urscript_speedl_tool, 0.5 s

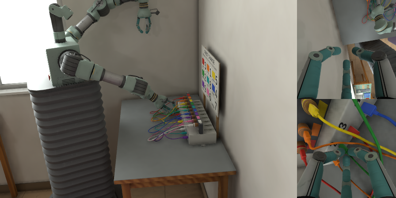R 108 862 1800, 77 64 3, -64 77 -2, 9, tips 0 -13 146, 11 6 147, -11 6 147. L -46 375 2044, 0 100 0, 37 0 -93, 30, tips 0 23 147, 20 -11 147, -20 -11 147. Camera 902, -3 39 92, 100 7 0

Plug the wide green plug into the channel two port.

speedl(in_tool([0.001, -0.002, 0.002, 0.00, 0.00, 0.00]), a=5) # right
rq_move(255) # right
set_thumb([0.000, 0.031, -0.008]) # right
set_index([-0.032, -0.019, -0.015]) # right
set_middle([0.033, -0.017, -0.014]) # right
speedl(in_tool([0.000, 0.000, 0.000, 0.00, 0.00, 0.00]), a=5) # left
rq_move(200) # left
set_thumb([0.000, 0.000, 0.000]) # left
set_index([0.000, 0.000, 0.000]) # left
set_middle([0.000, 0.000, 0.000]) # left
